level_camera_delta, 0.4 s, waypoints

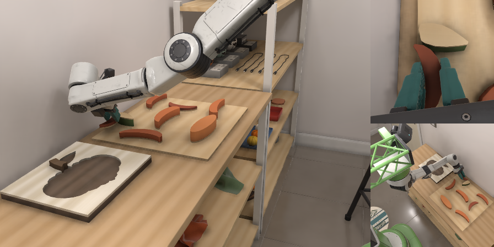R -253 483 1206, 18 77 61, 96 0 -29, 24. Base. Camera 540, -1 39 92, 100 2 0

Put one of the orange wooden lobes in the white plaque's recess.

R509466435498458500491 B500500500
